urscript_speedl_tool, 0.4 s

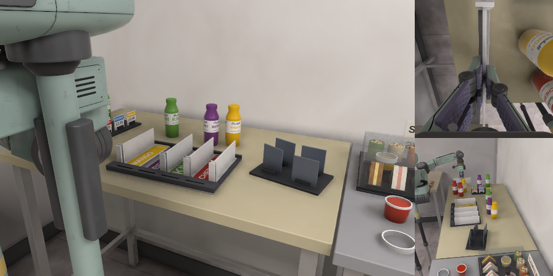R -539 288 1036, 0 100 0, 88 0 -47, 3. Base. Camera 1241, 0 34 94, 100 -1 0

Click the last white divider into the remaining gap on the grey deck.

speedl(in_tool([0.014, 0.122, -0.224, 0.01, 0.01, 0.87]), a=5)
rq_move(255)
set_base([0.000, 0.000, 0.000])
